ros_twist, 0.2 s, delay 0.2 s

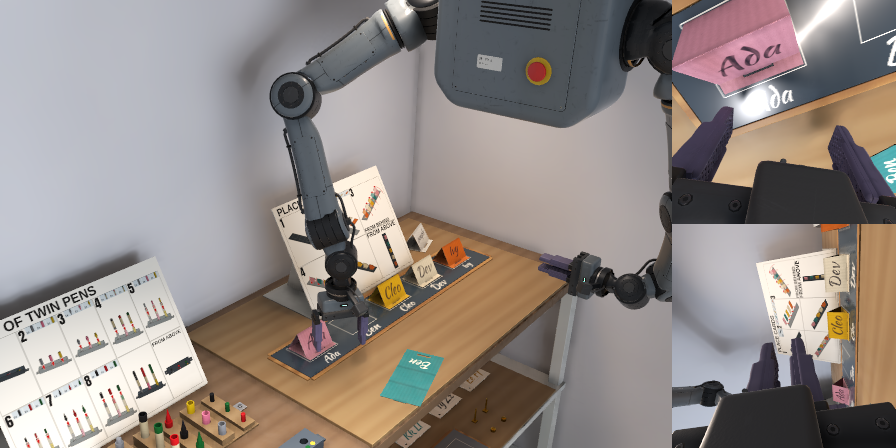R 254 22 183, 0 100 0, 0 0 -100, 16. L -187 296 61, 0 0 -100, 84 -54 0, 94. Base. Camera -1274 -601 1004, 70 58 -42, 65 -76 1

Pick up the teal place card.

right_twist: {linear: {x: 0.000, y: 0.000, z: 0.000}, angular: {x: 0.00, y: 0.00, z: 0.00}}
right_gripper: {position: 0.016}
left_twist: {linear: {x: 0.057, y: -0.078, z: 0.028}, angular: {x: 0.00, y: 0.00, z: -1.78}}
left_gripper: {position: 0.094}
cmd_vel: {linear: {x: 0.000, y: 0.000}, angular: {z: 0.00}}
